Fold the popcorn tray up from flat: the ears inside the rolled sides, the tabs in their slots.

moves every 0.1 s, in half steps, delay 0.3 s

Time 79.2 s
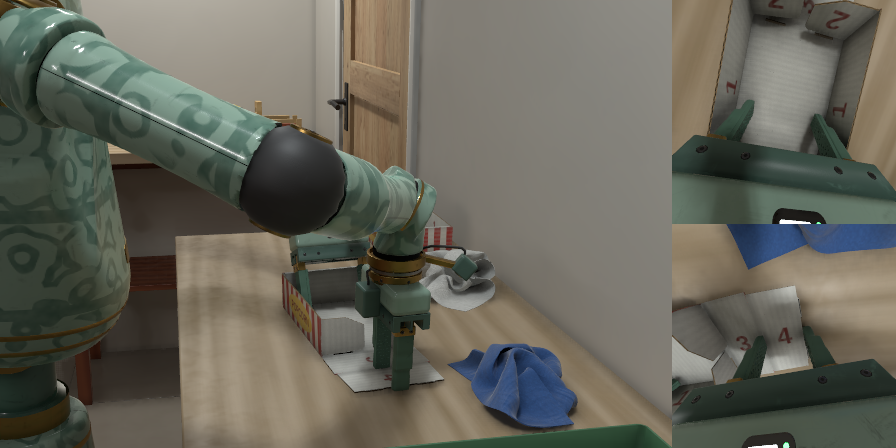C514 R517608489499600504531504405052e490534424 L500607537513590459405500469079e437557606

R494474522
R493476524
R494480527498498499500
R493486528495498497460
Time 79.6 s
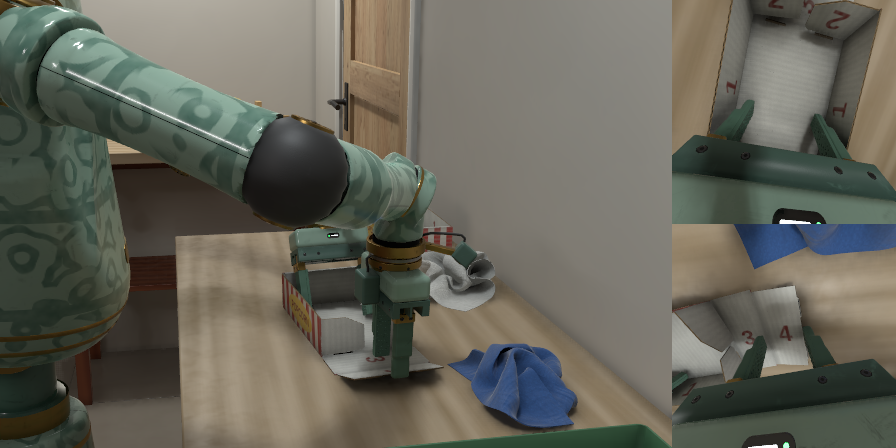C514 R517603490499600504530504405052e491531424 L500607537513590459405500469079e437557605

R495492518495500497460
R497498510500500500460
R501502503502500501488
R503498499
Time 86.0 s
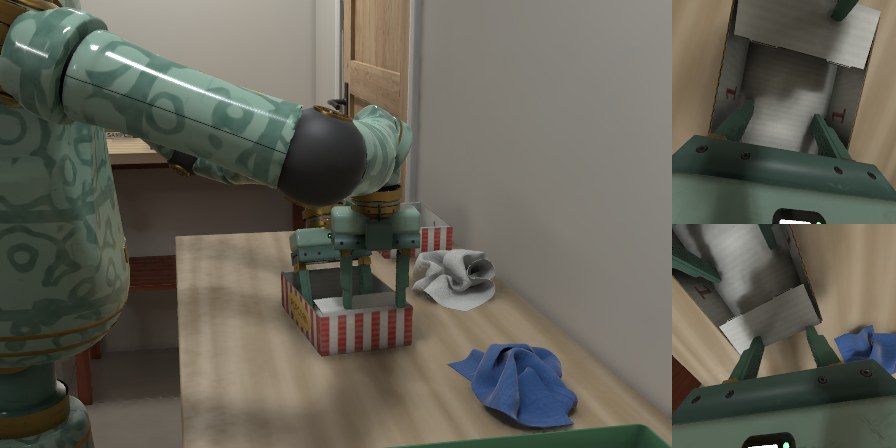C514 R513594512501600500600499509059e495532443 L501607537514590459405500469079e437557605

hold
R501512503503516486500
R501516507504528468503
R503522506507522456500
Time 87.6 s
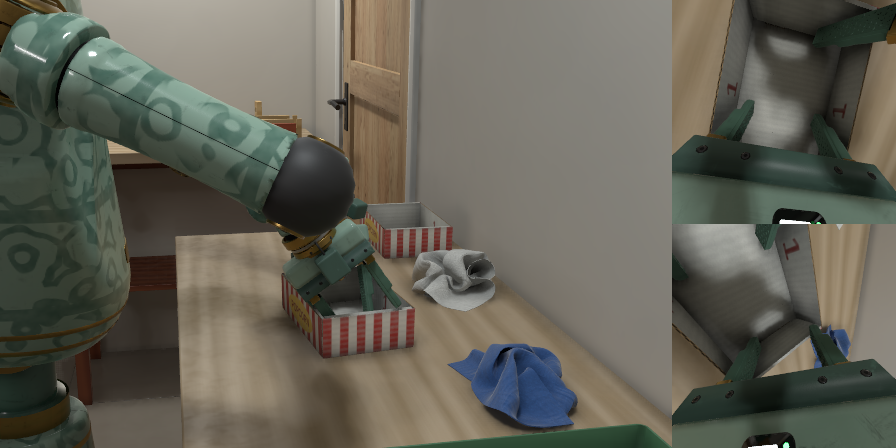C514 R513599513557582504580443518069e492539441 L501607537514590458405500468079e437557605

R506516494
R508518493
R508518493
R508518493498502503500
hold
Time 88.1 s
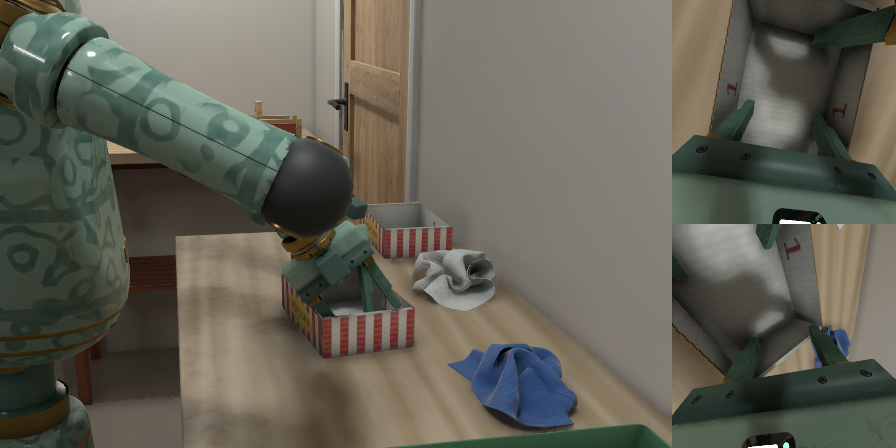C514 R513600513558581504580442518069e492539441 L501607536514590458405500468079e437557605

hold
R505504496501506510500
R501494498504514514497 L500512500
R500484504508514514497 L499502502
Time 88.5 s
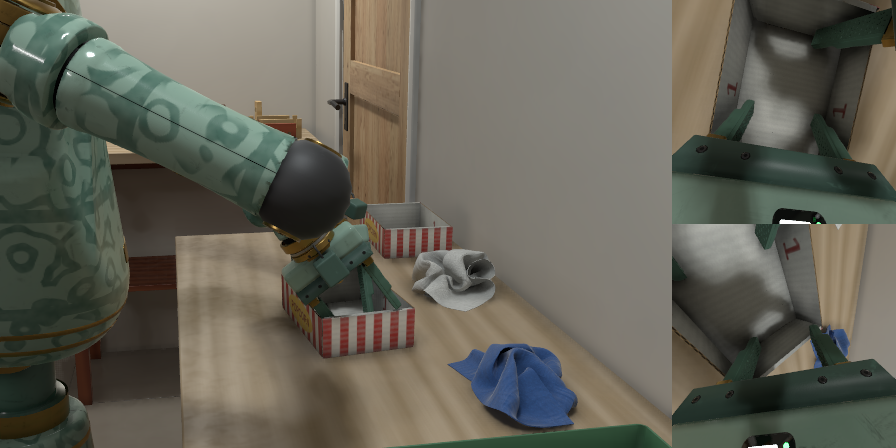C514 R513600513559581504579441518069e492540441 L501607536514590458405500468079e437557605

R497476510513510514500 L498490503
R498470508509502512500 L497472505502500501500
R495464504505494512500 L495456509504500500503
R493450496503488520500 L488434521508500502500
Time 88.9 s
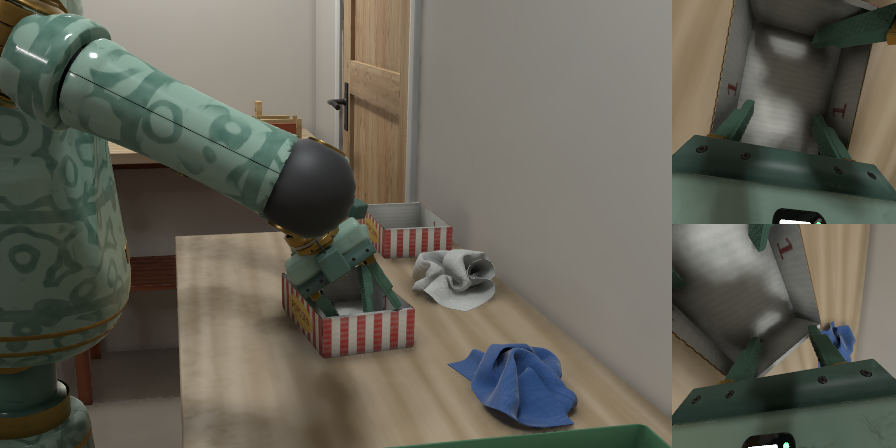C514 R513599513554584503583446510066e492539441 L501607537514590459405500468079e437557605

R489434487504482530518 L479412529511500504510
R477426471503480539500 L462402543515500506500
R467428453502478545532 L444404554517500507512
R462434442501478547500 L432410560518500508500
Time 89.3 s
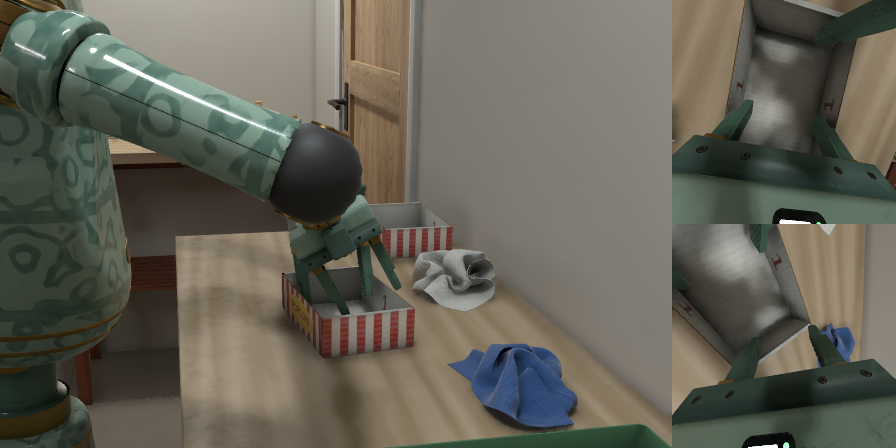C514 R512590514545589509588454510066e494534438 L499598539513591462405500468082e439553609

R460440441500480544508 L430418559518500508505
R468454452501486535500 L444438546515500506500
R479470468501490523500 L464460530509500505500
R491486483499496513500 L482480515505502503500
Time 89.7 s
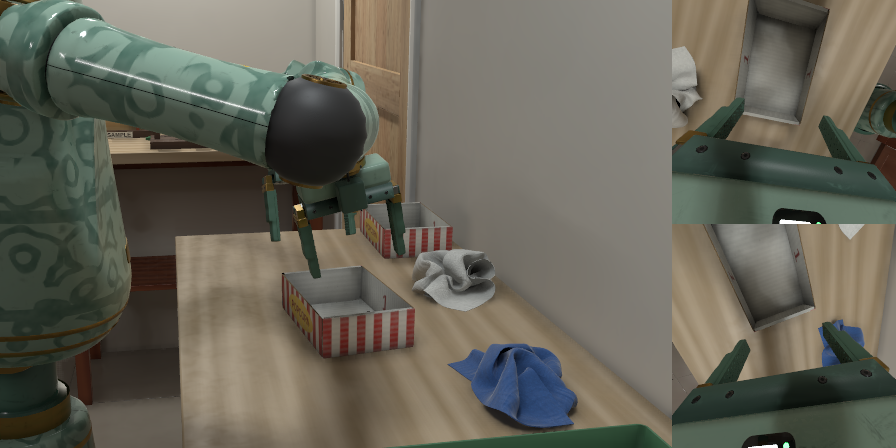C514 R506575505514598516595482524102e494522425 L489578550510596473405500468104e439538621

hold
R498500499 L497500501
R498500499
hold
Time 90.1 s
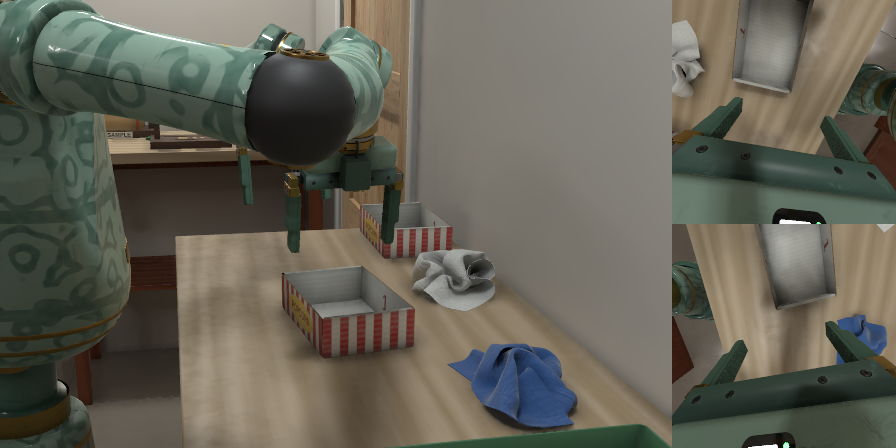C514 R501568498495598517595499531110e492518418 L481569557507598480405501468109e437528627

hold
hold
R498500499
hold
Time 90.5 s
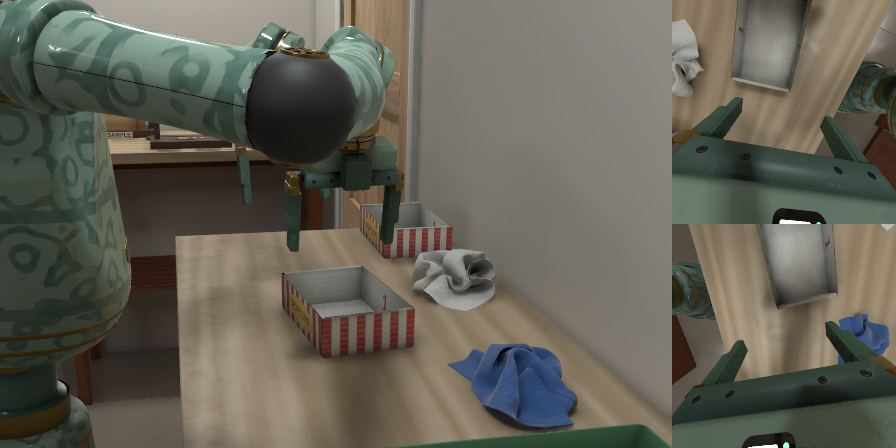C514 R501568498494598517595500531110e492518418 L480569557507598481405500469109e437528627

hold
hold
hold
hold
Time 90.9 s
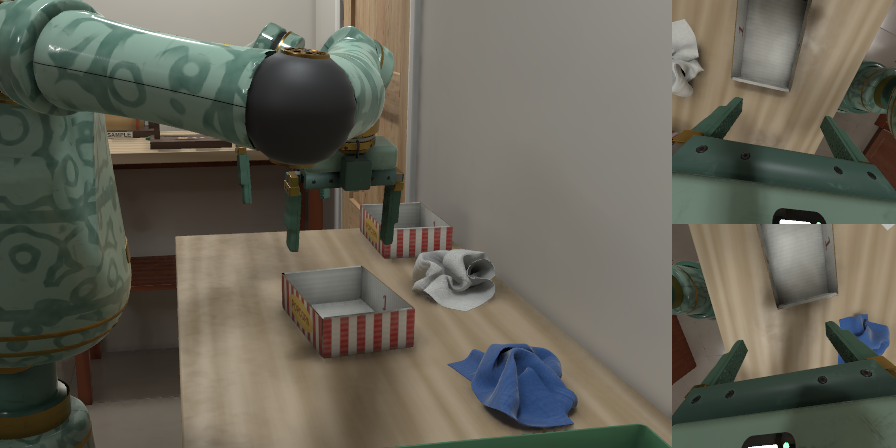C514 R501568498494598517595500531110e492518418 L480569557507598480405500469109e437528627

done
